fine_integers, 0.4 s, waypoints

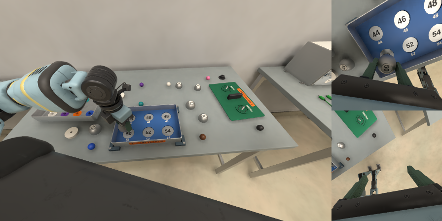R 409 -402 1150, 0 0 -100, 0 -100 0, 110. L 383 242 898, 1 0 -100, -34 -94 -1, 48. Base. Camera 194 19 1287, 61 15 -78, 25 -97 0
40941,-40237,115037,-31415,3,-4,11000,38271,24208,89804,-30888,5402,-76,4785,0,0,0

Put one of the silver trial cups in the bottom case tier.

40948,-40227,115028,-31415,0,0,11000,38261,24200,86712,-30891,5404,-70,3820,0,1,0
